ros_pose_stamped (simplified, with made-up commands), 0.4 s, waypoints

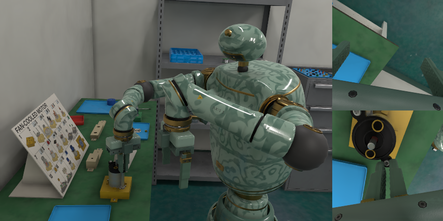R 547 -12 118, 0 -1 -100, -98 -19 0, 8. L 480 287 269, 0 0 -100, 0 100 0, 110. Base. Camera 749 907 672, -34 -88 -33, -94 34 5
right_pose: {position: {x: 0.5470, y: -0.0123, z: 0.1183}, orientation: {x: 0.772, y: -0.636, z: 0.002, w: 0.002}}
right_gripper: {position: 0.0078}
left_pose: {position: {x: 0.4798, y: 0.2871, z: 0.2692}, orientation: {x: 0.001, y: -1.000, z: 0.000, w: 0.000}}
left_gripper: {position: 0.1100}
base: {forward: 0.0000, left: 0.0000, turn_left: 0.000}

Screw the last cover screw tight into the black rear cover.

right_pose: {position: {x: 0.5487, y: -0.0121, z: 0.1166}, orientation: {x: 0.671, y: -0.741, z: 0.002, w: 0.002}}
right_gripper: {position: 0.0000}
left_pose: {position: {x: 0.4801, y: 0.2870, z: 0.2690}, orientation: {x: 0.001, y: -1.000, z: 0.000, w: 0.000}}
